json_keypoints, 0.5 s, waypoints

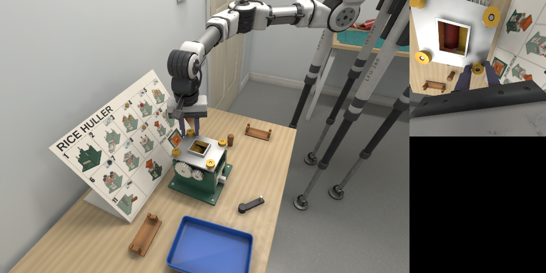R 842 235 157, 0 0 -100, 98 -20 0, 32. Base. Camera 897 734 614, -14 -71 -69, -97 22 -2
{"arm": {"points": [842.4, 234.7, 277.0, 816.7, 240.5, 157.1, 867.4, 230.0, 156.9]}, "base": [0.0, 0.0, 0.000]}

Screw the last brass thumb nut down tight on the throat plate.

{"arm": {"points": [842.8, 235.4, 277.2, 826.3, 214.7, 157.3, 857.7, 255.8, 157.1]}, "base": [0.0, 0.1, 0.000]}
